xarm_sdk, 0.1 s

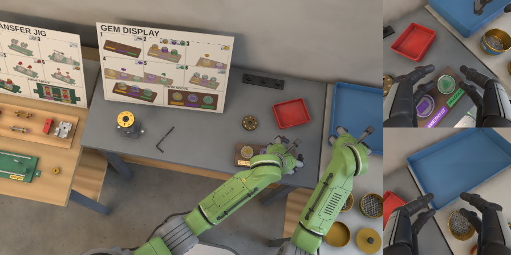R 598 -389 105, 50 -29 -82, -50 -86 0, 50, tips 18 -33 147, 18 33 147, -18 33 147, -18 -33 147. L 541 -214 54, 46 -39 -79, -64 -76 0, 48, tips 18 32 147, 18 -32 147, -18 -32 147, -18 32 146. Base. Camera 176 41 1301, 30 6 -95, 20 -98 0
right.set_servo_cartesian([598.3, -388.9, 105.0, -179.9, -35.0, -30.2])
right.set_gripper_position(337)
right.move_thumb(18.3, -32.8, 146.8)
right.move_index(18.4, 33.2, 146.5)
right.move_middle(-18.4, 33.1, 146.7)
right.move_ring(-18.4, -32.9, 146.7)
left.set_servo_cartesian([541.0, -214.1, 53.9, 180.0, -37.5, -40.1])
left.set_gripper_position(322)
left.move_thumb(18.4, 32.0, 146.6)
left.move_index(18.4, -31.8, 146.8)
left.move_middle(-18.4, -32.3, 146.6)
left.move_ring(-18.4, 32.2, 146.4)
base.move(0.0, 0.0, 0.0)

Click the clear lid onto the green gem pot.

right.set_servo_cartesian([598.5, -388.9, 105.0, -180.0, -35.0, -30.1])
right.set_gripper_position(336)
right.move_thumb(18.3, -33.1, 146.7)
right.move_index(18.4, 33.3, 146.5)
right.move_middle(-18.4, 33.2, 146.6)
right.move_ring(-18.4, -33.0, 146.7)
left.set_servo_cartesian([541.4, -213.7, 66.0, 180.0, -37.5, -40.1])
left.set_gripper_position(273)
left.move_thumb(18.4, 26.5, 146.6)
left.move_index(18.4, -25.8, 146.8)
left.move_middle(-18.4, -26.3, 146.6)
left.move_ring(-18.4, 26.7, 146.4)
